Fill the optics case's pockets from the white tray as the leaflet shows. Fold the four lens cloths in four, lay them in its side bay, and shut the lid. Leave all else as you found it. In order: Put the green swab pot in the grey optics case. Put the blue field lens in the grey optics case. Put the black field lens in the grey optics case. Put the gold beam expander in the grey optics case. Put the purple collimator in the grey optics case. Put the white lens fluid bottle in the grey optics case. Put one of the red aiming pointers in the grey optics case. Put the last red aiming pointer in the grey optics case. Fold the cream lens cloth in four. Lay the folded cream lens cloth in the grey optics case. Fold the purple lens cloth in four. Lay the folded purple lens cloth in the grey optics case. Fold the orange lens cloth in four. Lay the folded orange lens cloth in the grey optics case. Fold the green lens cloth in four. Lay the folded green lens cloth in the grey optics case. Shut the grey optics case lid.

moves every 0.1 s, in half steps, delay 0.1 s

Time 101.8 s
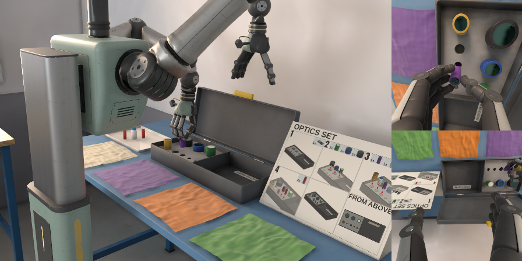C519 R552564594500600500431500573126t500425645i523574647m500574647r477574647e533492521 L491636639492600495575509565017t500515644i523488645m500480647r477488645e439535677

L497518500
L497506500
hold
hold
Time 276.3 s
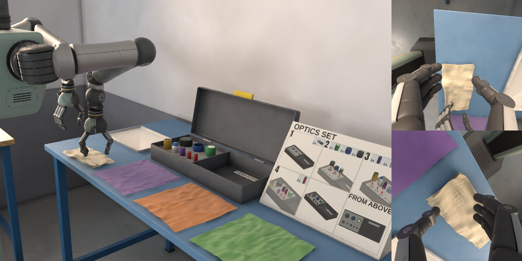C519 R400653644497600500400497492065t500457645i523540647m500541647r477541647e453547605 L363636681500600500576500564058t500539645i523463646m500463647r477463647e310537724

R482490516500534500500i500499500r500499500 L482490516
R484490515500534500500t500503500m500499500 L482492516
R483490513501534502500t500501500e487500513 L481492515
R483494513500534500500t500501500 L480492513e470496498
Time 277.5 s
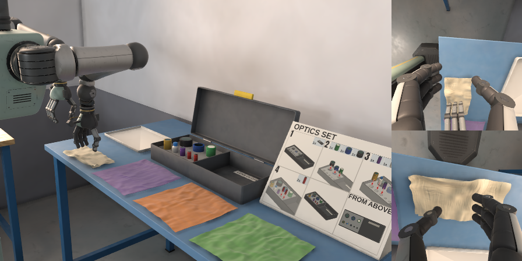C519 R389652655498600502423497564059t500461645i523538647m500538647r477538647e445553614 L351632693500600500576500565058t500539645i523463646m500463647r477463647e288538723

R492504506501520502500 L489494509
R497502502500510500500
R499500498500504500500 L499498498
hold
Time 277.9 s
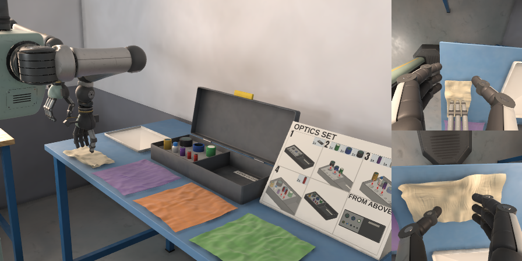C519 R388654657497600502432497573059t500461645i523538647m500538647r477538647e444555615 L349631695500600500576500565058t500539645i523463646m500463647r477463647e286538722

hold
hold
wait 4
R501504494
R501512494
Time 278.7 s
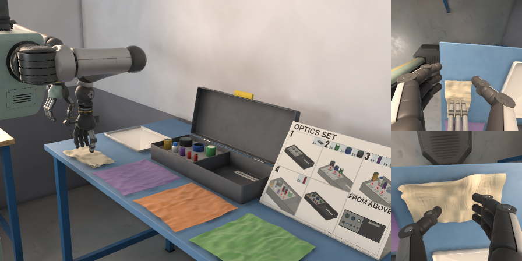C519 R388654657497600503432496574059t500461645i523538647m500538647r477538647e444555615 L349631695500600500576500565058t500539645i523463646m500463647r477463647e286538722

R502518496
R502520496
R502520496
R500520497
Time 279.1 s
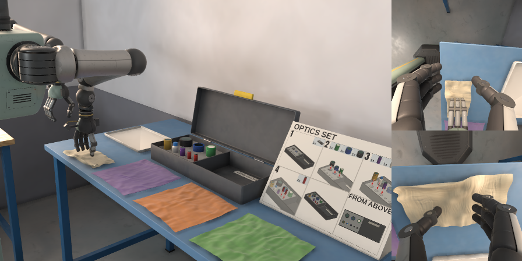C519 R388659656497600502432496574059t500461645i523538647m500538647r477538647e444558615 L349631695500600500576500565058t500539645i523463646m500463647r477463647e286538722

R500518497
R502514496e497504502
R500510497
R499504498
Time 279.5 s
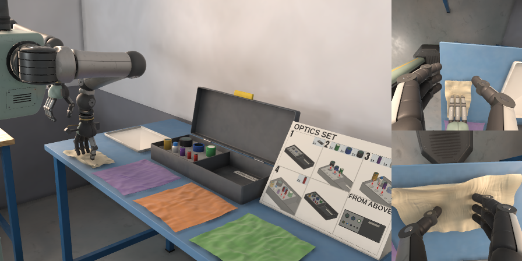C519 R388662656497600502432497574059t500461645i523538647m500538647r477538647e443559615 L349631695500600500576500565058t500539645i523463646m500463647r477463647e286538722

R500504497
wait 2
Rt500502501i500498500m500498500r500498500
Rt500502500r500499500
Rt500507500i500496500m500496500r500496500
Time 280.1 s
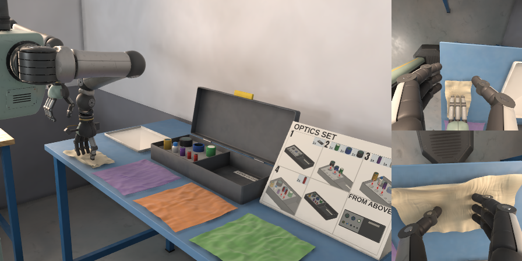C519 R389662656498600502432497574057t500461645i523537647m500537647r477537647e443559616 L349631695500600500576500565058t500539645i523463646m500463647r477463647e286538722

Rt500512498i500494499m500494499r500494499
Rt500513498i500494499m500494499r500493499
Rt500512498i500493499m500493499r500493499
Rt500507500
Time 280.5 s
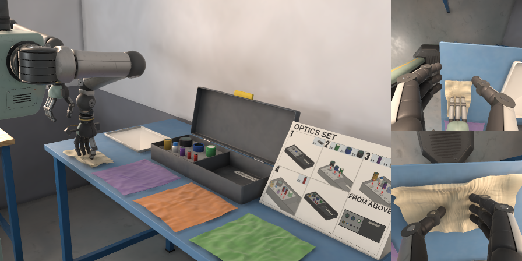C519 R389662656498600502432497574040t500472643i523530646m500530646r477531646e443560615 L349631695500600500576500565058t500539645i523463646m500463647r477463647e286538722

Rt500503501
Rt500500501i500498500m500497500r500497500
hold
Rt500497501i500500501m500500501r500500501
Rt500495502i500502501m500503501r500502501
Rt500493502i500503501m500504501r500503501
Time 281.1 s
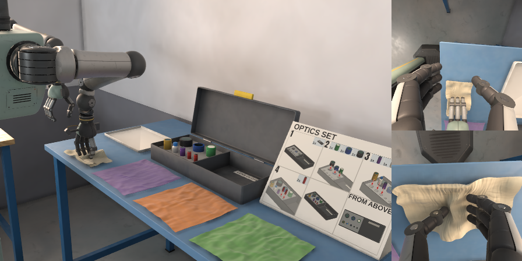C519 R389662656498600502432497574034t500475643i523527646m500527646r477528646e443560615 L349631695500600500576500565058t500539645i523463646m500463647r477463647e286538722

Rt500492501i500503500
Rt500492501m500502500
Rt500492501
Rt500493502
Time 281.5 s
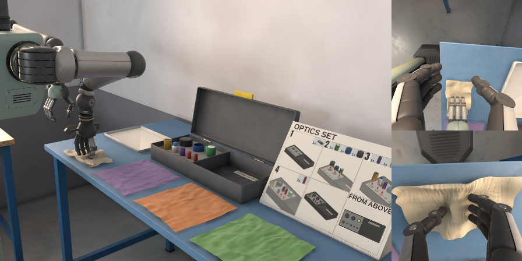C519 R388662656498600502432497574041t500471644i523530646m500530647r477530647e443560615 L349631695500600500576500565058t500539645i523463646m500463647r477463647e286538722

Rt500498501i500498500m500498500r500498500
Rt500501501i500499500
Rt500507499i500497499m500496499r500496499
Rt500511498i500494499m500494499r500494499
Rt500511498m500494499r500494499
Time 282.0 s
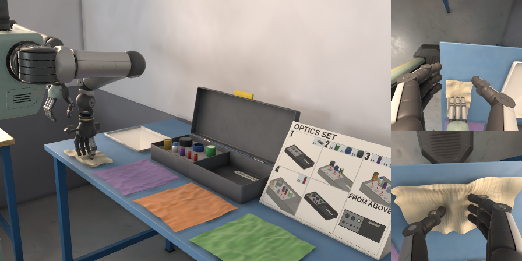C519 R389662656498600502432497574038t500472644i523529646m500528646r477528646e443560615 L349631695500600500576500565058t500539645i523463646m500463647r477463647e286538722

Rt500510498i500494499m500494499r500494499
Rt500506499i500496500
Rt500502500m500497500r500497500
Rt500499501
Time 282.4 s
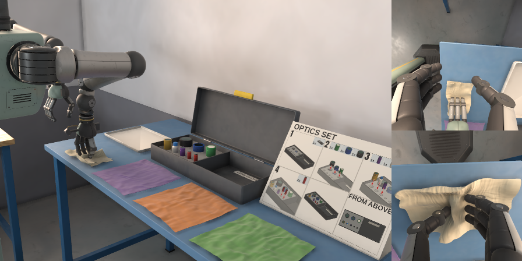C519 R388662656497600503432496574024t500481642i523523645m500523645r477522645e443560615 L349631695500600500576500565058t500539645i523463646m500463647r477463647e286538722

hold
Rt500496502i500501501m500501501r500501501
Ri500502501m500502501r500502501
Rt500500501i500500501m500500501r500500501
Rt500504500i500497500m500498500r500498500
Ri500497499m500497499
Rt500507498i500495499m500495499r500495499
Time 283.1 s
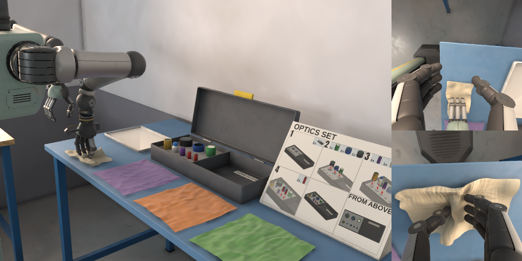C519 R388662656497600503432496574022t500482644i523522646m500522646r477521646e444560615 L349631695500600500576500565058t500539645i523463646m500463647r477463647e286538722

Rt500507498i500495499m500495499r500495499
Rt500507498i500495499m500495499r500495499
Rt500506498i500496499m500496499r500496499
Ri500496499m500496499r500496499
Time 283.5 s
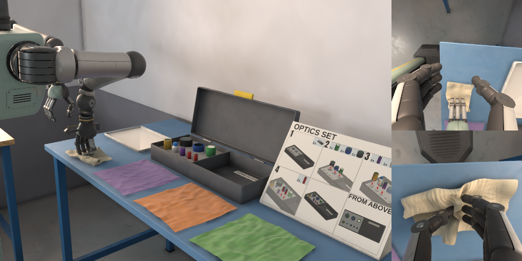C519 R389662656497600503432496574012t500488642i523517645m500517645r477517645e444560615 L349631695500600500576500565058t500539645i523463646m500463647r477463647e286538722

Rt500504499m500496500
Ri500497500r500497500
Rt500503500
R500496497i500497500m500498500r500498500
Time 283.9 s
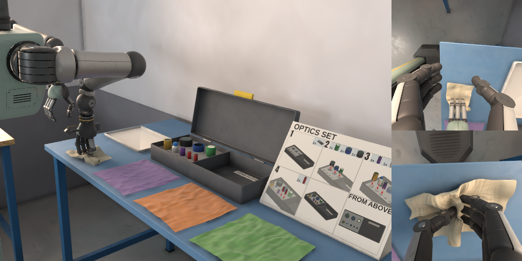C519 R389662656497600503432496574003t500492641i523514645m500513645r477513645e444560615 L349631695500600500576500565058t500539645i523463646m500463647r477463647e286538722

Rt500503500m500497500r500497500
Ri500497500
R499498498t500503499m500497499r500497500
Rt500504499i500497500m500496499
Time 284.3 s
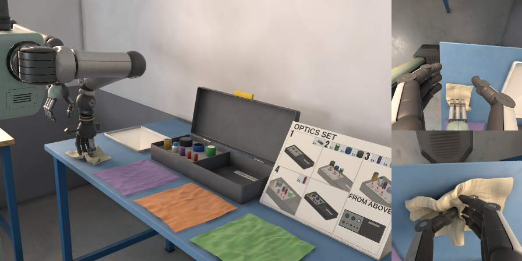C519 R389662656497600503432496574001t500493641i523511645m500512646r477510645e444560615 L349631695500600500576500565058t500539645i523463646m500463647r477463647e286538722

Rr500498500
Rm500495499r500498500
Rt500504499i500498500
Ri500498499r500498499
Rt500505498i500498499m500494498r500497499
Ri500498499
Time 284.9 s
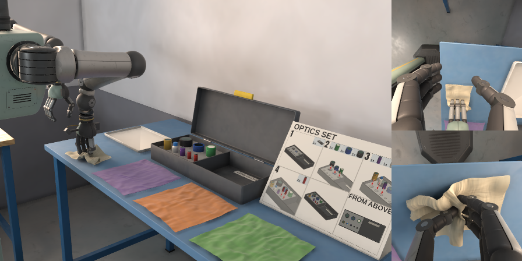C519 R388662656497600503432496574000t500494642i523508645m500512646r477507645e444560615 L349631695500600500576500565058t500539645i523463646m500463647r477463647e286538722

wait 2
R500492497
R500484497
R500476497499500498500
R499470496
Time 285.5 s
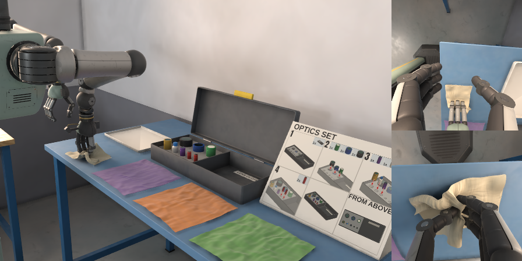C519 R389659656498600502432497574000t500494642i523508644m500512646r477507644e444558615 L349631695500600500576500565058t500539645i523463646m500463647r477463647e286538722

R498468497499500498500i500499500
R500468497499500498500
R500466497499500498500e495462506 Le504500499
R502466496t500505498i500499500e492446506
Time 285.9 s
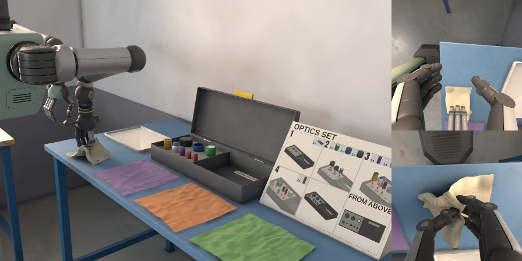C519 R389653656499600501432498574000t500495642i523507645m500512646r477507644e444555615 L349631695500600500576500565058t500539645i523463646m500463647r477463647e286538722

R500464497499500498500e489456506
R500462497e497468500
R502462496497500500500m500493498e496460498
R505458496e495450496
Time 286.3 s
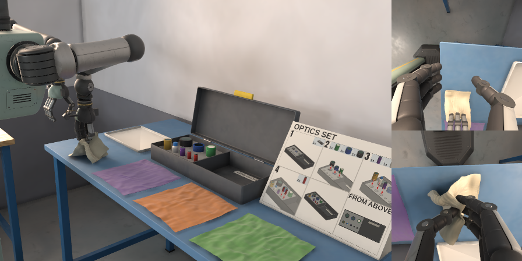C519 R389644656500600500432500574000t500495642i523507645m500512646r477507644e442542616 L349631695500600500576500565058t500539645i523463646m500463647r477463647e286538722

R505458494e497456492
R504454495t500505498i500499500
R504454495
R504454495r500498500
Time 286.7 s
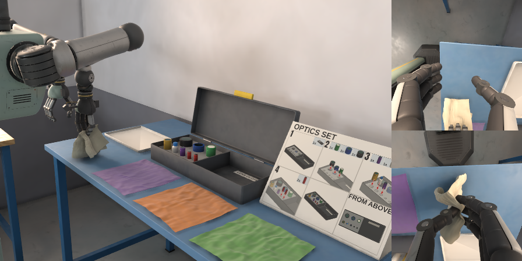C519 R390634655500600500432500574000t500495642i523506645m500512647r477507644e442534614 L349631695500600500576500565058t500539645i523463646m500463647r477463647e286538722

R504462495
R504474495t500506498
R502486496m500492498
Ri500499500
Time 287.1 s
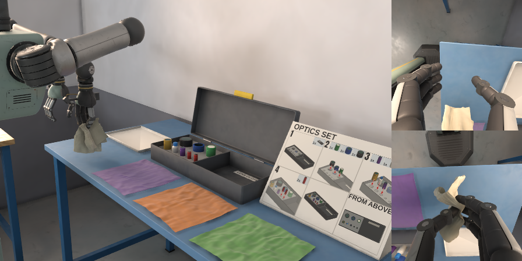C519 R390629655500600500432500574000t500495642i523506645m500513647r477506645e443530612 L349631695500600500576500565058t500539645i523463646m500463647r477463647e286538722

Rt500506497r500498499
Ri500498499m500491497
Rt500507497
hold
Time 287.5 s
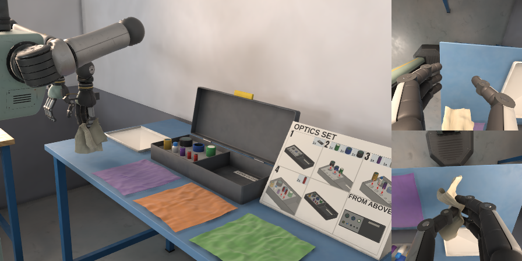C519 R390629655500600500432500574000t500495643i523505644m500512647r477505644e443530612 L349631695500600500576500565058t500539645i523463646m500463647r477463647e286538722

Ri500499500
Rr500498500
hold
hold
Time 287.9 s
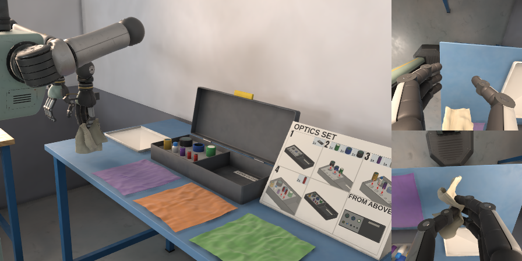C519 R390629655500600500432500574000t500495643i523505644m500513647r477505645e443530612 L349631695500600500576500565058t500539645i523463646m500463647r477463647e286538722

R500498497502500499500
Ri500499500m500490497
hold
hold
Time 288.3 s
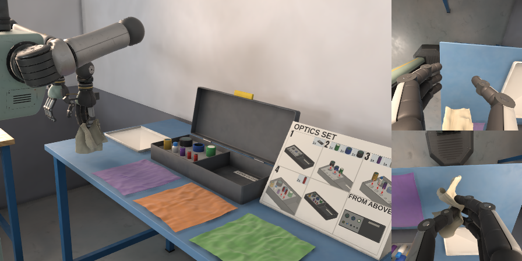C519 R390629655500600500432500574000t500495643i523504645m500512648r477505645e443530612 L349631695500600500576500565058t500539645i523463646m500463647r477463647e286538722

Rr500498499
hold
hold
hold
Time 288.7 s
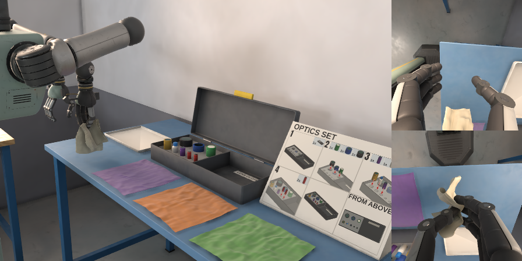C519 R390629655500600500432500574000t500495643i523504645m500512648r477504645e443530612 L349631695500600500576500565058t500539645i523463646m500463647r477463647e286538722

hold
hold
hold
hold
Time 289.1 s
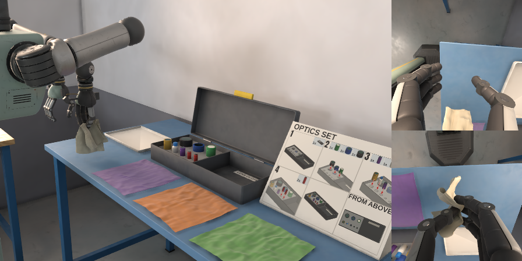C519 R390629655500600500432500574000t500495643i523504645m500512648r477504645e443530612 L349631695500600500576500565058t500539645i523463646m500463647r477463647e286538722

R509502493
R519506488
R531508484
R539510482
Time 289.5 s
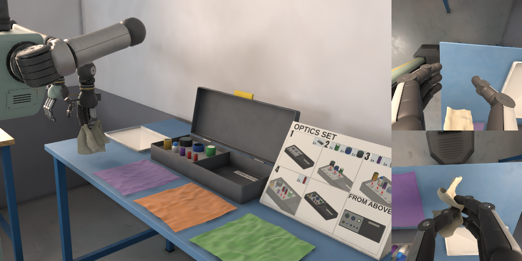C519 R394630653500600500432500574000t500495643i523504645m500512648r477504645e446531609 L349631695500600500576500565058t500539645i523463646m500463647r477463647e286538722

R541512481
R539512482e523504474
R535512483e518504478
R529514488e517508482
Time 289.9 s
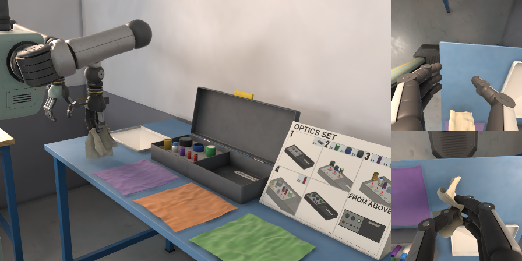C519 R403633650500600500432500574000t500495643i523504645m500512648r477504645e451532603 L349631695500600500576500565058t500539645i523463646m500463647r477463647e286538722

R524516492e510506487
R518514497e507506492
R510514500
R504516502
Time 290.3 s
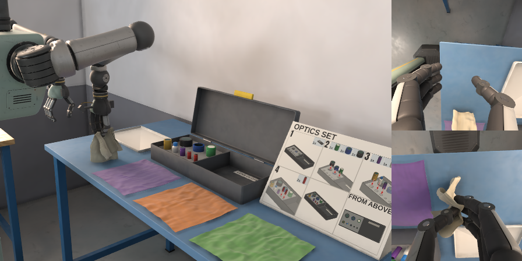C519 R407636649500600500432500574000t500495643i523504645m500512648r477504645e453534601 L349631695500600500576500565058t500539645i523463646m500463647r477463647e285538722

R495516506
R489516511
R485516514499500498500
R484516515498500497500
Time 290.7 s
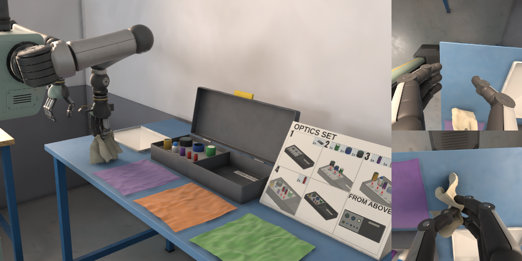C519 R406640652500600500432500574000t500495643i523504645m500512648r477504644e452536604 L349631695500600500576500565058t500539645i523463646m500463647r477463647e285538722

R483516513498500497500
R483516513498500497500
R484516515498500497500
R484516515498500497500
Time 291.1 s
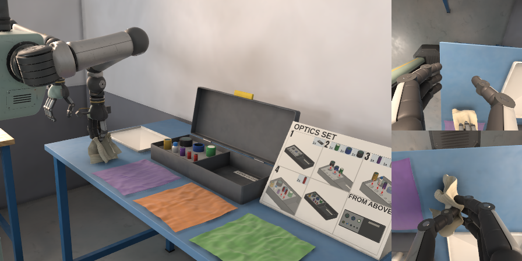C519 R402644656503600497432504574000t500495643i523504645m500512648r477504644e447539610 L349631695500600500576500565058t500539645i523463646m500463647r477463647e286538722

R484518515498500497500
R484518515498500497500
R483518513496500495500
R484518512496500495500
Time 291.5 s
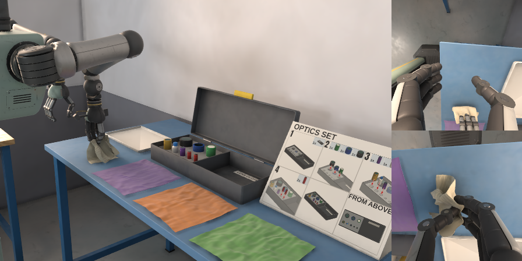C519 R398649660506600494433508574000t500495643i523504645m500512648r477504644e439542618 L349631695500600500576500565058t500539645i523463646m500463647r477463647e286538722

R483518513498500497500
R485518514498500497500
R485518514498498497500
R485518514498500497500
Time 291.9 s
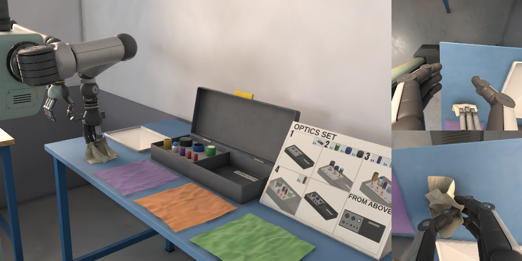C519 R395653663508599492433512573000t500495643i523504645m500512648r477504644e433546624 L349631695500600500576500565058t500539645i523463646m500463647r477463647e286538722

R483518513496500495500
R483518513495500496500
R484518515496500495500
R485516514498500497500e463508521
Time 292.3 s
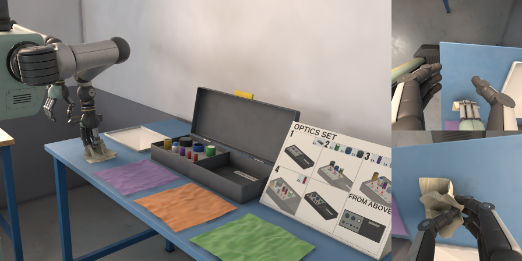C519 R391657667511599488433516573000t500495643i523504645m500512648r477504644e425550629 L349631695500600500576500565058t500539645i523463646m500463647r477463647e286538722

R487512510
R492508506
hold
hold
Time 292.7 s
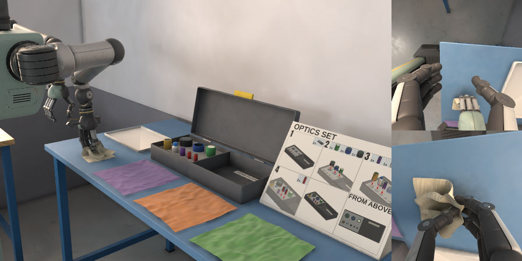C519 R389660669512599487433517572000t500495643i523504645m500512648r477504644e422550631 L349631695500600500576500565058t500539645i523463646m500463647r477463647e286538722

hold
R497498500t500506497m500491497r500499500
R496498501t500501499i500502501m500493498r500502501
R496498501t500493502i500508502m500499499r500508502
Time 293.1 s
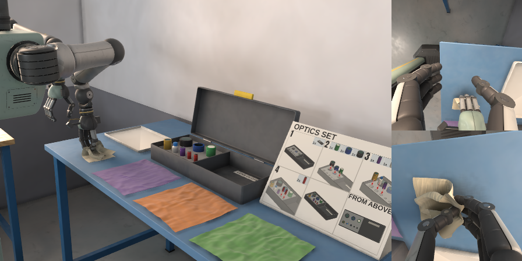C519 R389659669512599488433517573000t500495643i523504645m500512648r477504645e422550631 L349631695500600500576500565058t500539645i523463646m500463647r477463647e286538722

R497498500t500494502i500506502m500498499r500506502
R497498500501500502500t500490502i500507501m500502499r500508501
R496498501502500503500t500495501i500502501m500500499r500502501
R494496505505500504500t500494500i500504500m500504500r500504500
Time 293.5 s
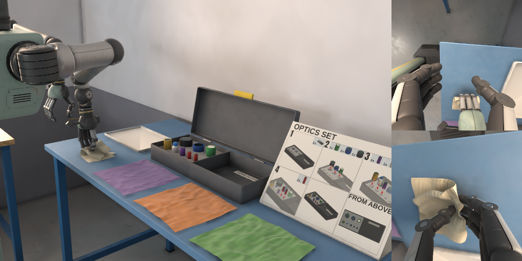C519 R388659670511599488433516573007t500487645i523511646m500512646r477512647e421551631 L349631695500600500576500565058t500539645i523463646m500463647r477463647e286538722

R491496507506500505500t500499500i500502500m500501500r500501500
R487496510508500507500t500496500i500505500m500504500r500504500
R487498513508500507500t500499500i500502500m500501500r500502500
R484498515508500507500t500496500i500504500m500505500r500505500
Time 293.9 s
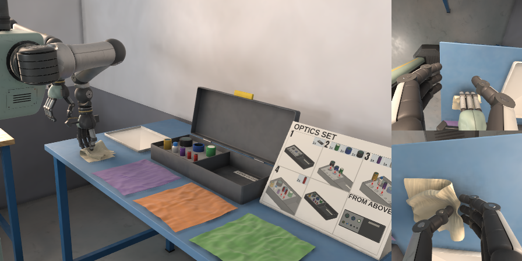C519 R386659673506600493433509573013t500484645i523515647m500514646r477515647e423551630 L349631695500600500576500565058t500539645i523463646m500463647r477463647e286538722

R481496517508500507500t500499500i500501500m500502500r500501500
R482490516506500505500t500496500i500504500m500504500r500504500
R487484513506500505500t500498500i500501500m500501500r500501500
R492476506506500505500t500495500i500504500m500504500r500504500
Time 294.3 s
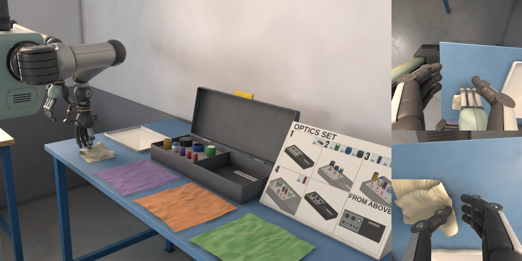C519 R382657677502600498432503573019t500481645i523518647m500518647r477518647e424551630 L349631695500600500576500565058t500539645i523463646m500463647r477463647e286538722

R499468498504500505500t500499500i500501500m500501500r500501500
R510464487t500496500i500504500m500504500r500504500
R517460479t500499500i500501500m500501500r500501500
R525460470t500495500i500504500m500504500r500504500
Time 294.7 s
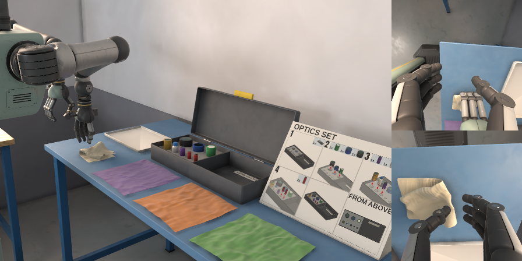C519 R384650676500600500432500573025t500478645i523521647m500521647r477521647e428546627 L349631695500600500576500565058t500539645i523463646m500463647r477463647e286538722

R532464463t500499500i500501500m500501500r500501500e535468473
R537470459t500496500i500504500m500504500r500504500
R535478457t500499500i500501500m500501500r500501500
R532484460t500496500i500504500m500504500r500504500
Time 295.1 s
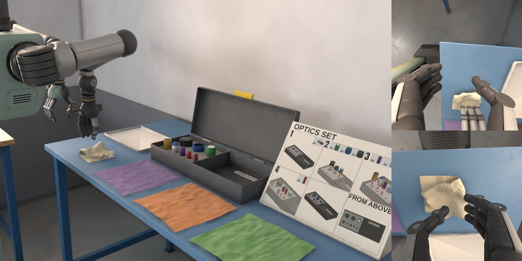C519 R391643668500600500432500573030t500475645i523523647m500523647r477524647e437541620 L349631695500600500576500565058t500539645i523463646m500463647r477463647e286538722

R527490469t500493500i500507500m500507500r500507500
R515496481t500490500i500510500m500510500r500510500
R504498492t500488500i500511500m500511500r500511500
Ri500509500m500509500r500508500
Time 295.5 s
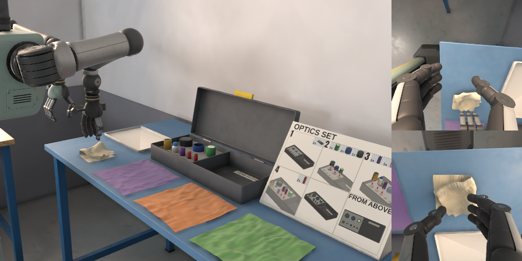C519 R395642663500600500432500573048t500467645i523532647m500532647r477532647e441540616 L349631695500600500576500565058t500539645i523463646m500463647r477463647e286538722

Rm500505500r500505500
hold
R502498496500498500500i500501500
R503498498500492500500m500501500r500501500
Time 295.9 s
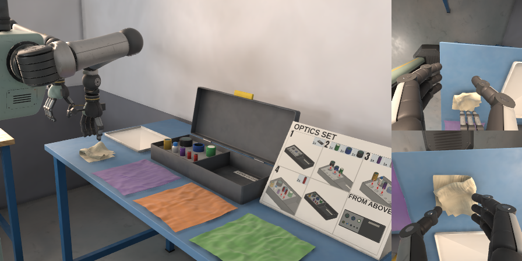C519 R395642663500600500432500573058t500461645i523538647m500537647r477537647e441540616 L349631695500600500576500565058t500539645i523463646m500463647r477463647e286538722

R506500498500482500500t500499500i500501500r500501500
R508500497500472500500m500501500
R509498495503466500500t500498500m500501500r500501500
R509498495503464500500r500501500
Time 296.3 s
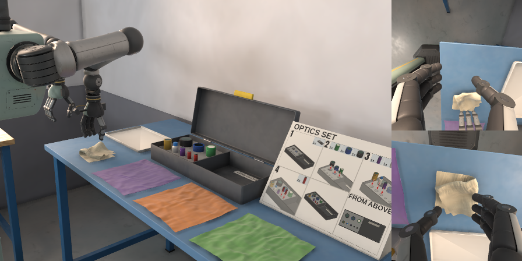C519 R396642663500600500419500559059t500461645i523538647m500538647r477538647e442538615 L349631695500600500576500565058t500539645i523463646m500463647r477463647e286538722

R510498497500464500500
R510498497500464500500e496486501
R510498497500466500500i500501500m500501500r500501500
R508500497500464500500
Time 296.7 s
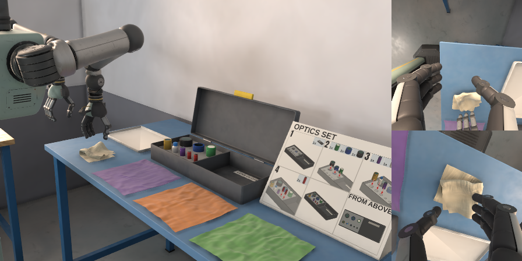C519 R398642663500600500407500538060t500460645i523538647m500538647r477538647e442536615 L349631695500600500576500565058t500539645i523463646m500463647r477463647e286538722

R509500495500464500500t500499500m500502500r500502500
R510498497500464500500i500501500r500501500
R510498497500464500500r500501500
R510498497500464500500i500501500
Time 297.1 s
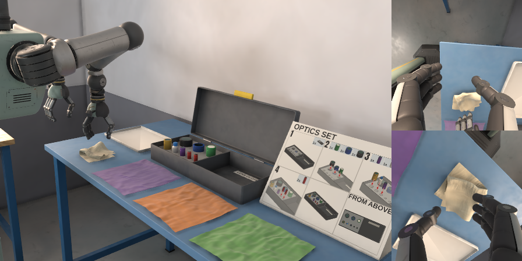C519 R401642663500600500400500507063t500459645i523539647m500540647r477539647e442534614 L349631695500600500576500565058t500539645i523463646m500463647r477463647e286538722

R509498495500466500500t500499500i500501500r500501500
R509500495501464502500e498486497
R510500497501464502500i500501500m500501500r500501500
R510500497500464500500i500501500
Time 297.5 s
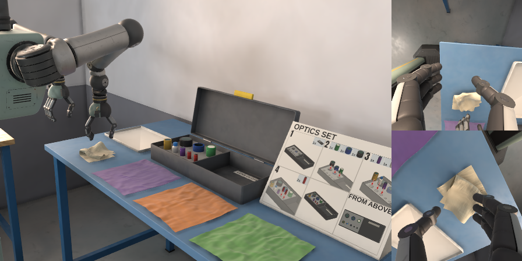C519 R403643663499600500402499480063t500459645i523540647m500540647r477540647e442531613 L349631695500600500576500565058t500539645i523463646m500463647r477463647e286538722

R509500498500464500500t500499500r500501500
R507502499498466501500i500501500
R507502499497466500500t500499500i500501500m500501500r500501500
R508502501497464500500
